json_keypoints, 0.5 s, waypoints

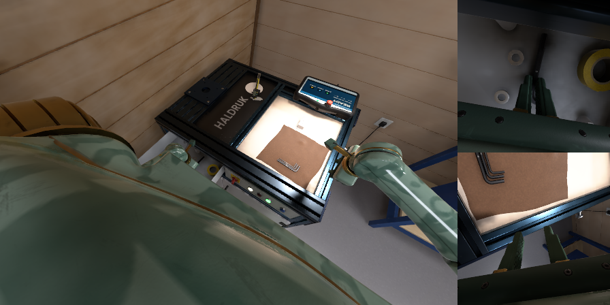R 479 -149 1022, 42 0 -91, 91 -2 42, 33. L 259 384 778, 26 -1 -97, -7 -100 -1, 8. Base. Head 34 60. Camera 79 38 1518, 41 28 -87, 57 -82 0
{"right": {"points": [428.0, -149.2, 1130.9, 455.1, -148.4, 1011.0, 503.0, -149.2, 1033.5]}, "left": {"points": [228.5, 385.5, 894.2, 258.5, 370.5, 778.1, 260.4, 398.3, 778.4]}, "base": [0.0, 0.0, 0.000], "head": [0.602, 1.050]}

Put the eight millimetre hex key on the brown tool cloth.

{"right": {"points": [427.9, -149.5, 1131.0, 454.9, -148.6, 1011.2, 502.8, -149.5, 1033.6]}, "left": {"points": [183.4, 387.8, 978.7, 213.0, 373.3, 862.6, 215.5, 398.3, 862.9]}, "base": [0.2, -0.2, 0.000]}
